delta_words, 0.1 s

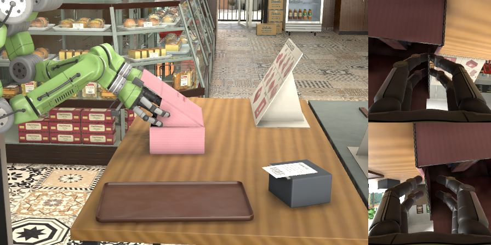R -63 453 1707, 82 57 1, 5 -7 100, 26, tips 19 -21 147, 18 21 146, -18 20 146, -18 -22 147. L -64 454 1929, 82 57 0, -6 7 100, 0, tips 18 4 146, 18 -8 146, -18 -6 146, -18 5 145. Base. Camera 571, 0 27 96, 100 0 0

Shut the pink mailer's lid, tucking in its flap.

R left 5 up 4t500500500i500500500m500501499r500500500 L right 1 tipaway 0 open 1t499467476i500546462m500545461r500458465 B500500500
